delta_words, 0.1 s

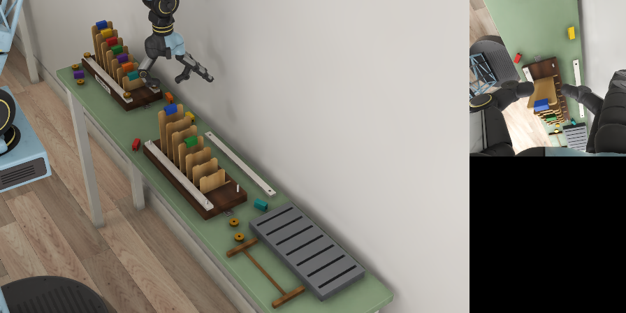R -202 1061 1643, 1 100 1, 96 -1 28, 44, tips 0 -35 158, 30 118 162, 0 32 160, -30 125 157. Base. Camera 1284, 0 63 77, 100 0 0

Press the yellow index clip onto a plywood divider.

R right 0 ccw 24 close 1t500500501i500506494m500500500r500500500 B500500500
